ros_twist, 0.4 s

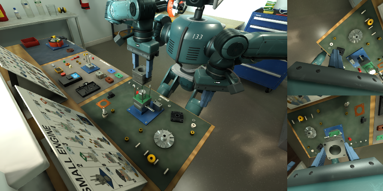R 442 6 239, 0 0 -100, -5 -100 0, 57. L 386 248 187, 0 0 -100, 59 -81 0, 0. Base. Camera 791 319 528, -56 -49 -67, -67 74 2

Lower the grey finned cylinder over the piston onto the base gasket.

right_twist: {linear: {x: -0.005, y: 0.000, z: -0.034}, angular: {x: 0.01, y: -0.01, z: 0.03}}
right_gripper: {position: 0.048}
left_twist: {linear: {x: 0.000, y: 0.000, z: 0.000}, angular: {x: 0.00, y: 0.00, z: 0.00}}
left_gripper: {position: 0.000}
cmd_vel: {linear: {x: 0.000, y: 0.000}, angular: {z: 0.000}}
